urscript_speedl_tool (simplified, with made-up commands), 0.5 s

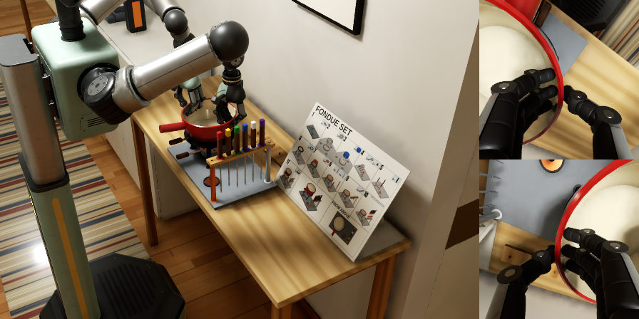R -32 960 1535, -2 100 -3, -84 0 54, 1, tips 0 -9 144, 23 14 146, 0 10 146, -23 15 145. L -183 961 1631, -2 100 -3, -84 0 54, 1, tips 0 10 145, 23 -13 146, 0 -9 146, -23 -15 146. Base. Camera 1135, 0 59 81, 100 1 0

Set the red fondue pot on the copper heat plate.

right: speedl(in_tool([0.003, 0.001, -0.057, 0.00, 0.00, 0.00]), a=5)
right: rq_move(239)
right: set_thumb([0.000, -0.019, 0.003])
right: set_index([0.000, 0.014, 0.002])
right: set_middle([0.000, 0.015, 0.002])
right: set_ring([0.000, 0.012, 0.000])
left: speedl(in_tool([0.003, 0.000, -0.056, 0.00, 0.00, 0.00]), a=5)
left: rq_move(239)
left: set_thumb([0.000, 0.022, 0.004])
left: set_index([0.000, -0.015, 0.002])
left: set_middle([0.000, -0.015, 0.003])
left: set_ring([0.000, -0.013, 0.002])
set_base([0.000, 0.000, 0.000])
